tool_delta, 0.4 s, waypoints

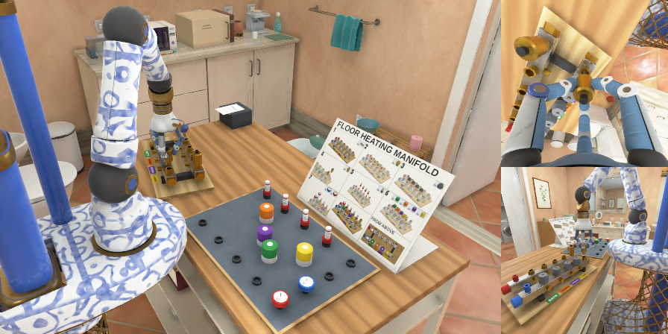R -270 652 1155, 0 100 0, -91 0 -41, 26, tips 0 -21 146, 17 10 146, -20 11 146. Base. Camera 801, 1 52 85, 100 -1 0

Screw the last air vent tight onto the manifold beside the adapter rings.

R501500508500499500485t500512495i486491493m516490492 B500500500
